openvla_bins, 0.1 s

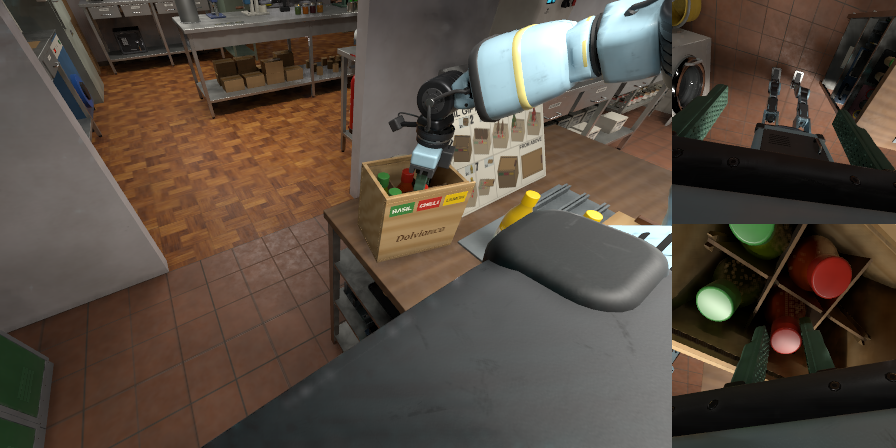R 191 -76 658, 1 72 70, 47 -62 63, 33. L -313 -84 165, 0 72 69, 84 -38 39, 110. Base. Head -33 44. Camera 1437, 0 -72 -69

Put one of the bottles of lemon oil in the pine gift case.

128 124 124 128 128 128 76 128 128 128 128 128 128 255 128 128 128 128 128
